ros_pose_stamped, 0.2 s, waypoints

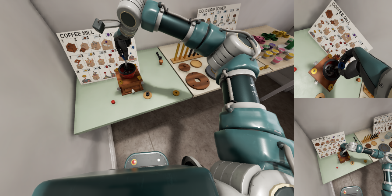R 569 76 230, 0 0 -100, 87 50 0, 20, tips 14 28 124, 24 63 125, 6 64 125, -10 44 56, -22 42 51. Base. Camera 124 -7 522, 54 -4 -84, -7 -100 0
pose: {position: {x: 0.5686, y: 0.0762, z: 0.2303}, orientation: {x: -0.499, y: -0.866, z: 0.001, w: 0.002}}
gripper: {position: 0.0202}
thumb: {thumb_x: 0.0141, thumb_y: 0.0285, thumb_z: 0.1242}
index: {index_x: 0.0240, index_y: 0.0629, index_z: 0.1251}
middle: {middle_x: 0.0058, middle_y: 0.0644, middle_z: 0.1250}
ring: {ring_x: -0.0097, ring_y: 0.0435, ring_z: 0.0556}
little: {little_x: -0.0220, little_y: 0.0420, little_z: 0.0511}
base: {forward: 0.0000, left: 0.0000, turn_left: 0.000}

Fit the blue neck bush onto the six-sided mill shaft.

pose: {position: {x: 0.5687, y: 0.0763, z: 0.2273}, orientation: {x: -0.499, y: -0.866, z: 0.000, w: 0.002}}
gripper: {position: 0.0058}
thumb: {thumb_x: 0.0157, thumb_y: 0.0421, thumb_z: 0.1204}
index: {index_x: 0.0230, index_y: 0.0573, index_z: 0.1235}
middle: {middle_x: 0.0058, middle_y: 0.0570, middle_z: 0.1221}
ring: {ring_x: -0.0098, ring_y: 0.0437, ring_z: 0.0554}
little: {little_x: -0.0214, little_y: 0.0413, little_z: 0.0513}
